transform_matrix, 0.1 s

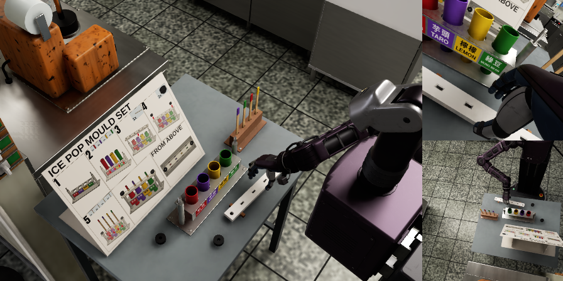R 360 -122 54, 0 21 -98, 100 1 0, 47, tips 13 10 105, 18 69 106, 3 69 105, -11 69 102, -23 71 91. Base. Camera -35 510 1220, 41 -44 -80, -72 -69 1
matrix: -0.013 1.000 -0.002 0.360 0.978 0.013 0.210 -0.122 0.210 0.001 -0.978 0.054; gripper: 0.047; thumb: 0.013 0.010 0.105; index: 0.018 0.069 0.106; middle: 0.003 0.069 0.105; ring: -0.011 0.069 0.102; little: -0.023 0.071 0.091
base: 0.000 0.000 0.000

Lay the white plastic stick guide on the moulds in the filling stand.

matrix: -0.013 1.000 -0.003 0.361 0.978 0.013 0.210 -0.124 0.210 0.000 -0.978 0.031; gripper: 0.037; thumb: 0.013 0.015 0.105; index: 0.018 0.065 0.106; middle: 0.003 0.064 0.105; ring: -0.011 0.064 0.102; little: -0.023 0.065 0.091
